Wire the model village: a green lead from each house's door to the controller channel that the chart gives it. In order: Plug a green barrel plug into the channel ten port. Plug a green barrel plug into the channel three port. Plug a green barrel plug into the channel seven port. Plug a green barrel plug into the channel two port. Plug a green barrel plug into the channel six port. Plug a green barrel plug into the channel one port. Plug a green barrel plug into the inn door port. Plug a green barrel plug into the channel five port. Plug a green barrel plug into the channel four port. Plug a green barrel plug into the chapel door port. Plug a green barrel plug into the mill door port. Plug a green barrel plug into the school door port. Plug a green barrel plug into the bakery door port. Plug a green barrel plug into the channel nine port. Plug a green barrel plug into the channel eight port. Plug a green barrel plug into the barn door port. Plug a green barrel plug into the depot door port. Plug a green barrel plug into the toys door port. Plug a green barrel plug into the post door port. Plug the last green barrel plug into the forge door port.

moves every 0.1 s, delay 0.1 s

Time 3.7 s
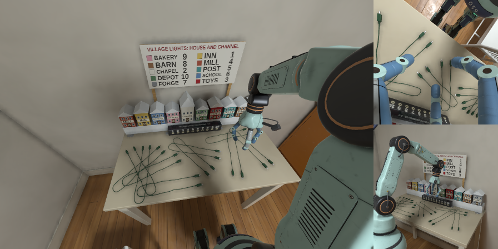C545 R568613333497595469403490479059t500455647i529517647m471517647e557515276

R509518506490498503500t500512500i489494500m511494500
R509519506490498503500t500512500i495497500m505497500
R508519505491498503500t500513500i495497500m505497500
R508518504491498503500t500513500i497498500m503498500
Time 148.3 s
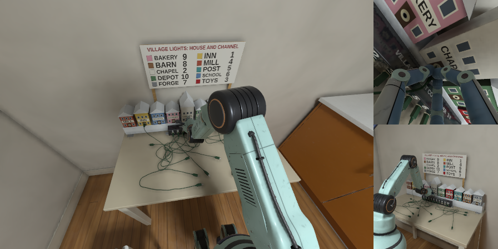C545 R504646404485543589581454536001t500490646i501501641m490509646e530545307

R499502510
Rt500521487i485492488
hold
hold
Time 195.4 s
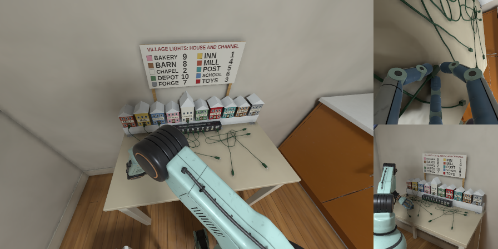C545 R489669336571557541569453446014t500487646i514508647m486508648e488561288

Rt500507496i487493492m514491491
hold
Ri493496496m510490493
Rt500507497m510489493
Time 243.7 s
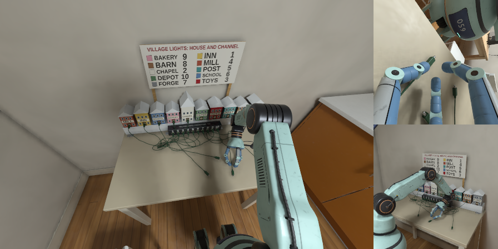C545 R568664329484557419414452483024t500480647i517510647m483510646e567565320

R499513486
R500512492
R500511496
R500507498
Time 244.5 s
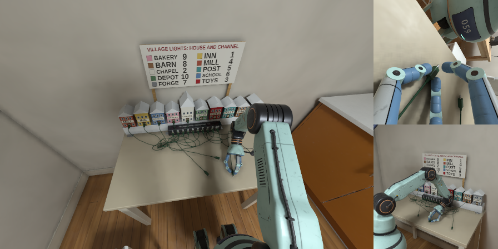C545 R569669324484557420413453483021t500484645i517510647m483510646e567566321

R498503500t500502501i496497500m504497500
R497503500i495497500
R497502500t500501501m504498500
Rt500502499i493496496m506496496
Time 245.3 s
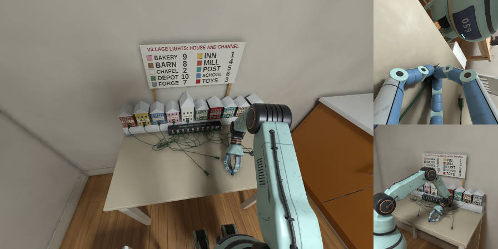C545 R568670324484558420414453483003t500489644i504502641m489509645e566566321

R500496501
R500490501m510489493
R501484502i497498498m510489493
R501480503i498499499m509489494
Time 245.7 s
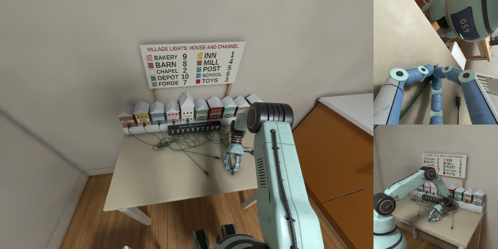C545 R568666325484558420414453483003t500488645i503502641m489508645e566563320

R500485503t500507496i499500499m508490494
R500494501t500507497m507490495
Ri501500500
Rm507490495
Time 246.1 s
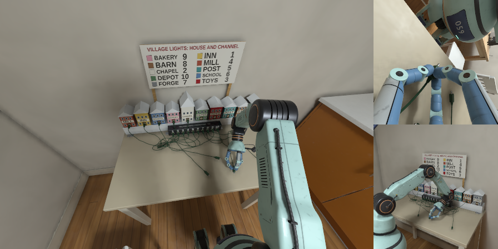C545 R568662325484558420414453483004t500488645i504502641m488508646e566561319

R500500500t500506497i502501501m505491496
R499495501t500507496i498499499m507490495
R498488502502500499500t500508496i497498498m507489494
R497483505506502495500i496498498m508489494
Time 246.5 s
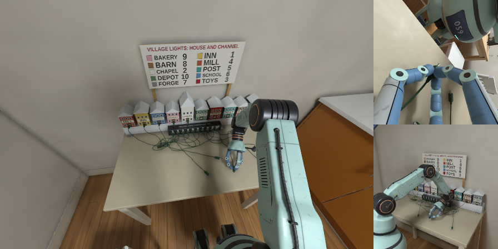C545 R568659326484559421413453483004t500488645i504502641m488508646e565558318

R495481507510505489500i498499499
R492482509513509485500t500509496i498499499
R491485511515513483500t500511494i495497497m511488492
R491487512516515482500t500514493i493496495m514486490
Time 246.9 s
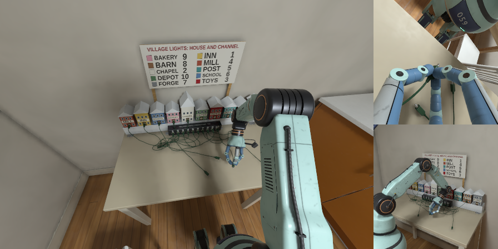C545 R565652330489575435404475488003t500488645i503501641m488507646e562544310

R492488512517517483500t500514492i492495495m515485489
R491490512517518485500i493496495
R490491513517519486500
R490491514517520487500
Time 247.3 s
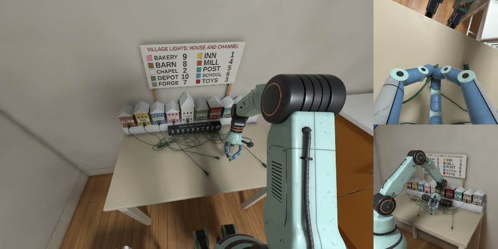C545 R561648337494591458401499512002t500488645i502501640m488507646e557532299

R490492514517521489500
R490493514517522492500
R490493515517523494500t500515491i492495494m516484487
R490494516517523495500t500518490i490493492m519482485
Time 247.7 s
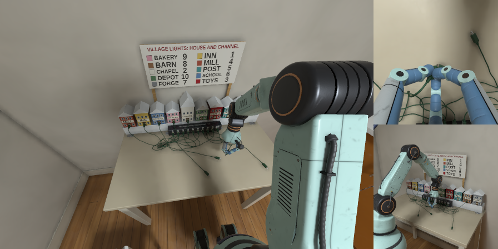C545 R557645344497599484411504545002t500488645i502501640m488507645e554524290

R490495516516523497500t500515492i493495495m515484489
R490495516516524499500t500514492i494495495
R489496516516524500500t500517490i491494493m517483486
R489497516516524502500t500519488i489493490m520481483
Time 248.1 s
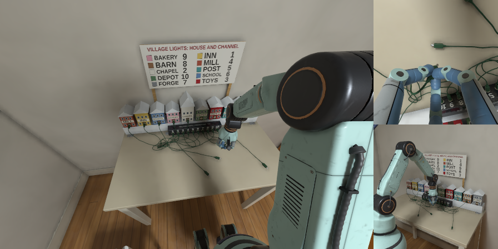C545 R552643352499600509432492573002t500488645i502500640m488507646e552519284

R489497517516524504500t500520487i487492489m521480481
R490497517515524506500
R490497518515524508500t500520487i488492490
R489498519515523510500
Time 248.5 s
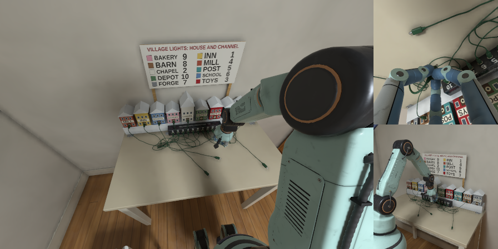C545 R547641360498595533464469588001t500489645i501500640m488507645e551518281

R488499518514523511500
R489500519514522512500
R489500519513522513500
R490500519513521515500
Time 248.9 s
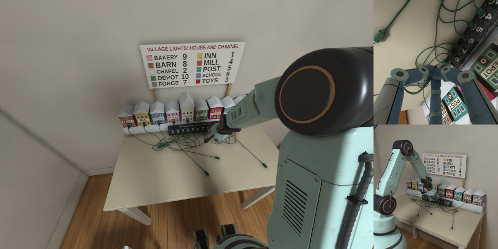C545 R543641369496585552503448585001t500489645i501500640m488507645e549519283

R488501520513521516500
R487502520513520518500
R488502521512519519500t500521487i489492491m521480482
R489503521512517520500
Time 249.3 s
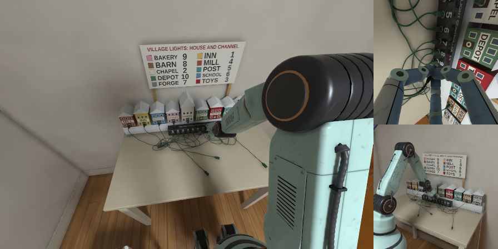C545 R537641378494573569542440568001t500489645i501500640m488507645e547522288

R490504522512517521500
R490505522511516521500
R490506522511514520500
R491507523510511517500
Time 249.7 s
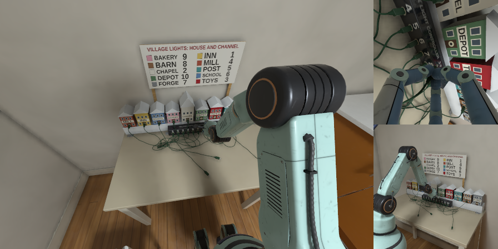C545 R533642388491557581573449544001t500489645i501500640m488507646e545530296

R492509524508508514500
R494509521505504509500
R496508515503501503500
R499505508t500518489i494495495m516482486
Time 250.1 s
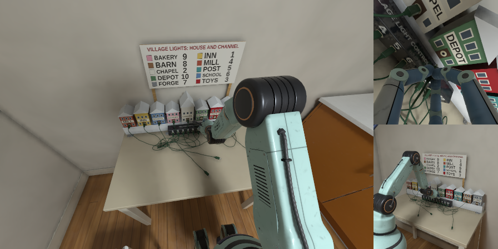C545 R530646397490549586583456535001t500489645i501500640m488507646e543537304

R500502503501500500500t500515491i498497498m513483489
hold
R500500500t500516491
Rm513483489
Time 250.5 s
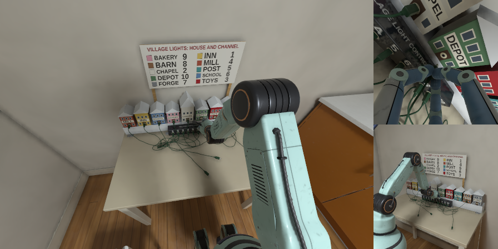C545 R530646398490549587583456534002t500488645i502500640m488507646e543538305

R499499505501500500500
R498499511503501501500
R497499513503501501500
R498500511502500500500
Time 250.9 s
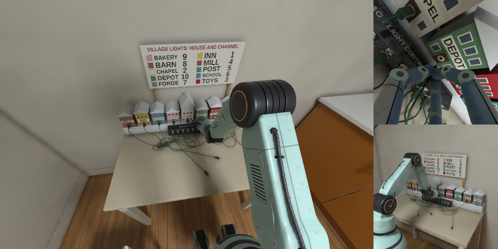C545 R529646402490546588584456532002t500488645i502500640m488507646e543540306

R499500509
R499500507
R499499507
R499500507
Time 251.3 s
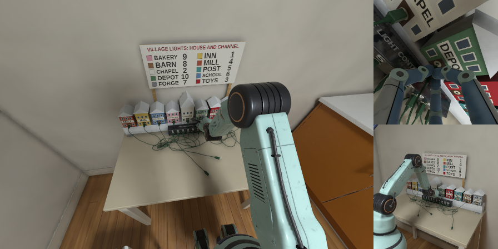C545 R529646406490545589584456532001t500489645i502500640m488506646e542542307

R499500507t500516490i492496494m515484488
R499500509t500518489i491496494m518482486
R498501509t500520487i489494492m521481482
R499502509t499521487i488493491m523480481
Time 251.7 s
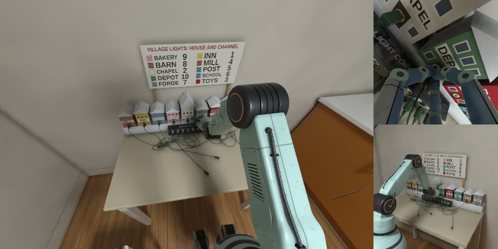C545 R528646408490546588584456532002t500489644i501501640m486506646e542543309

R499502509
Rt499520487
Rt500518489i487492489m527486480
hold
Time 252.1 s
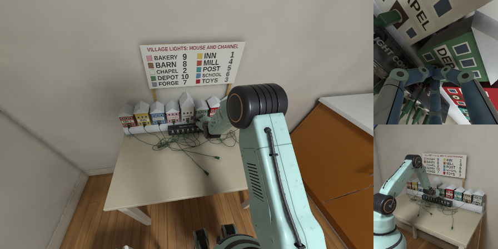C545 R528646409490546588584456532001t500489644i501501640m487506646e542543309

hold
hold
R499500503t500509495i493496495m513491492
R500500500t500499500i499500500m500499500
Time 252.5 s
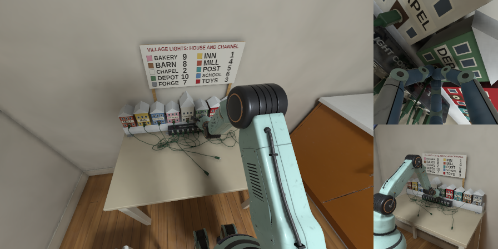C545 R528646408490546588584456532001t500489644i501501640m488508645e542543309

R500500499t500498500i502501500m498501500
R500499499t500496500i504502500m497501500
hold
R500500498
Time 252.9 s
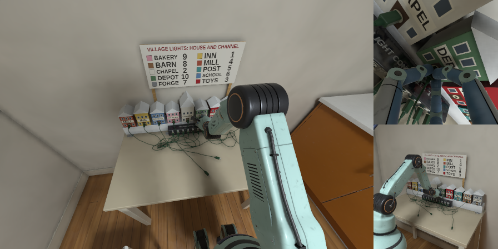C545 R529646408490545589584456532008t500485645i504502640m485509646e542543308

R500496493m499500500
R501491486499501500500
R500486474499504502500t500501500
R497485462499509504500t500499501i505503503
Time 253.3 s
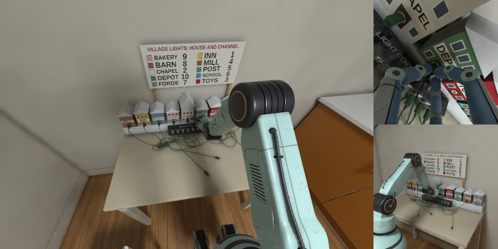C545 R529642401492546588585457530010t500485645i505503640m484509646e542537303

R492486453500517507500t500497501i508505504
R489488446501524508500t500496501i509506505m499500500
R488493444502527507500t500497501i507504504m499500501
R487498447502528504500t500498501i505503503
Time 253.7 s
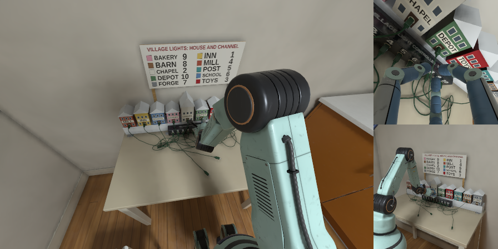C545 R526637379514545588594467502020t500481646i514508645m484509646e533529293

R487502449501530502500
R486505452500531501500i502501501
R487507457499532500500
R487509460499533500500
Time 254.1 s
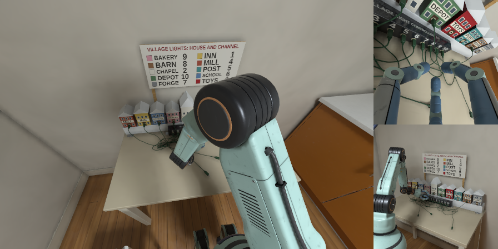C545 R521638358550545574586469460023t500480647i517510647m483509647e518531287

R489510465498533501500
R490511469497533503500
R491511474496532504500
R492512476494532504500
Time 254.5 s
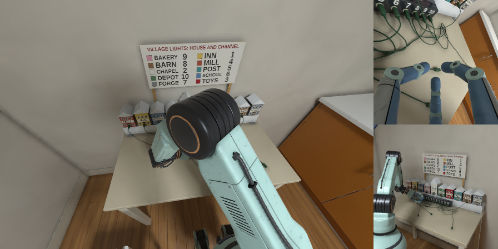C545 R518643343577549541560470426023t500480647i517510647m483509647e508538289

R494513479493531505500
R496514481493531506500
R497515484492530506500
R498516486491528505500
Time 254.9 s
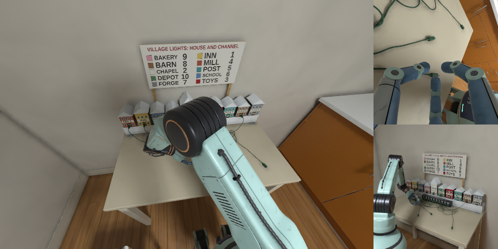C545 R516649333582558499524464410023t500480647i517510647m483509647e506546295

R499519487491522503500
R501521489491516502500
R503520492494510500500
R503515496497504499500
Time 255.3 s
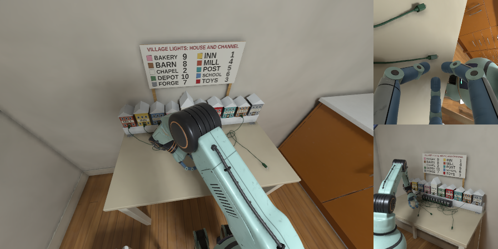C545 R516657327576558472503454411023t500480647i517510647m483509647e507555302

R502508498
R500503499499500500500
hold
hold
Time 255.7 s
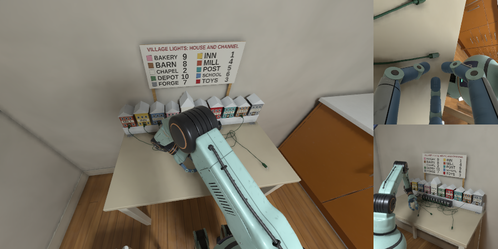C545 R516659326577557470501452412023t500480647i517510647m483509647e506557303

R513502498500502500500
R525504495500505500500
R527507494501506500500
R522510495501505500500
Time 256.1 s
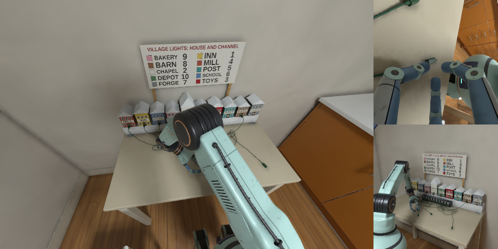C545 R524661325575557466496453412023t500480647i517510647m483509647e510556305

R516512496500504500500
R511513497500503500500
R507512499
R503510500
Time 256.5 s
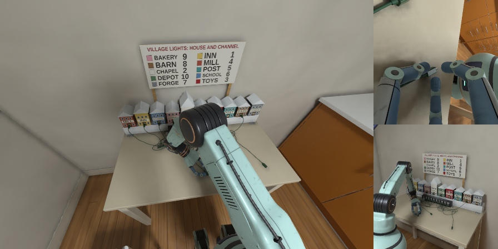C545 R530667323573557463492453412023t500480647i517510647m483509647e513558307

hold
R500502499
Rt500497501
hold
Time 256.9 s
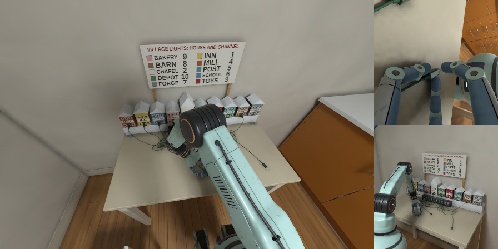C545 R530668323573557463492453412021t500482646i517510647m483509647e513559308

Rt500502501i496498500m505498500
hold
R499502499t500503501i495497500m505498500
Rt500503499i494496497m506496497
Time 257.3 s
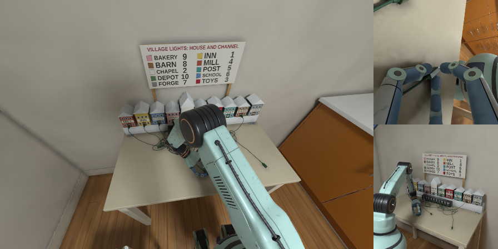C545 R530668323573557463492453412014t500485646i513508647m487508647e513559308

R500501500t500511494i483490490m517489489
Rt500517490i477487483m524485482
Rt500513493i487493491m516488488
Rt500507497i498499499m508490494
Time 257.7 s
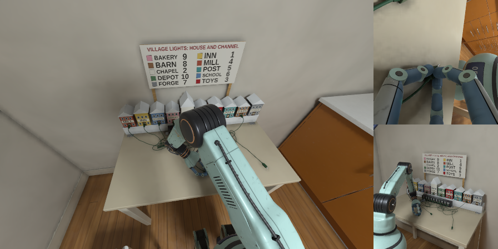C545 R530668323573557463492453412003t500488645i503502641m491508645e513559308

Rt500506497
Rt500506497i501500500m507490494
Rt500506497i501501500m506490494
Rt500505497i501501501m506490495
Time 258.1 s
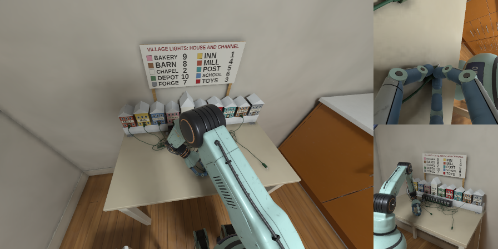C545 R530668323573557463493453412004t500487645i504502641m491508645e513559308

R500499500m505490495
R499494500t500505498m503491497
R498488501t500504498i501501500m502492497
R498483502
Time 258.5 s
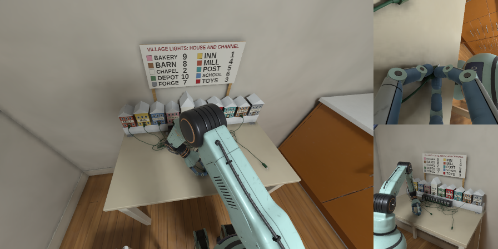C545 R530666323573557463493453412005t500486645i505503642m489507646e513557307

R498480502
R499487501
R500496501t500506498i499499500m505492497
Ri498499499m505492496
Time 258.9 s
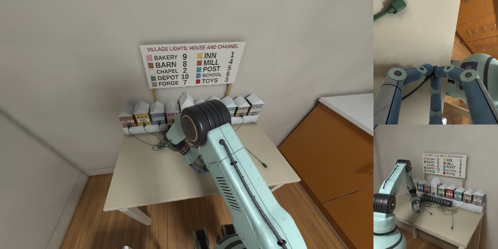C545 R529660324573557463493453412006t500486645i506503642m489507646e514554306

Rt500507497m506491495
R500499500t500508497i497498499m508490495
R501493501501500500500t500509496i496498498m509490494
R501486503502499501500m509489494
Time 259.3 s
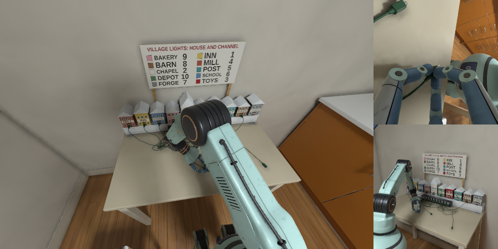C545 R529659324573558463493453412003t500487645i502501641m489507646e514553305

R503482507505492499500
R504481510507484497500t500510495i497498498m510488492
R505484511507477495500t500513493i495497496m513486490
R506487512506473493500t500515492i492495495m516485488
